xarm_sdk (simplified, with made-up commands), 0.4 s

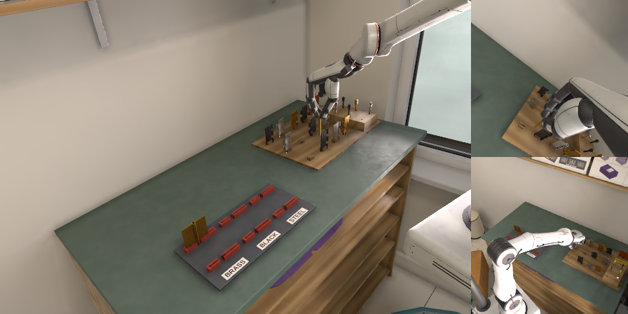R 623 45 190, 9 0 -100, 97 23 9, 0, tips 22 57 176, 33 74 178, 9 78 177, -14 61 79, -31 60 72. Base. Camera -154 782 671, 76 -39 -51, -51 -85 -11
arm.set_servo_cartesian([623.2, 45.3, 190.3, 174.8, 1.0, 103.5])
arm.set_gripper_position(0)
arm.move_thumb(22.4, 56.8, 176.0)
arm.move_index(33.4, 74.4, 177.6)
arm.move_middle(8.7, 78.0, 177.4)
arm.move_ring(-14.3, 61.3, 79.3)
arm.move_little(-31.4, 59.7, 72.0)
base.move(0.0, 0.0, 0.0)

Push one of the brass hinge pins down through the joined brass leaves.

arm.set_servo_cartesian([601.8, 146.9, 195.3, 174.8, 0.5, 103.6])
arm.set_gripper_position(1)
arm.move_thumb(21.7, 68.8, 172.0)
arm.move_index(32.7, 68.8, 175.7)
arm.move_middle(8.8, 71.7, 174.6)
arm.move_ring(-14.5, 61.7, 79.0)
arm.move_little(-30.9, 59.7, 71.9)
base.move(-0.3, 0.2, 0.0)
